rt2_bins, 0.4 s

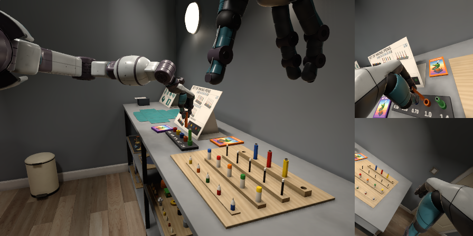R 545 -407 406, 0 0 -100, 100 0 0, 119, tips 21 -14 152, 30 130 154, 6 130 155. L 776 371 163, 2 1 -100, -90 -44 -2, 1, tips 21 -41 153, 24 -70 155, 9 -56 78. Base. Camera 323 -657 415, 36 90 -23, 93 -37 -2

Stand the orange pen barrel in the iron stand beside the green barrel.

0 128 128 128 128 128 128 0 128 128 128 128 128 128 128 128 128 127 132 108 128 128 128 255 128 128 128 128 128 128 128 128 128 128 128 128
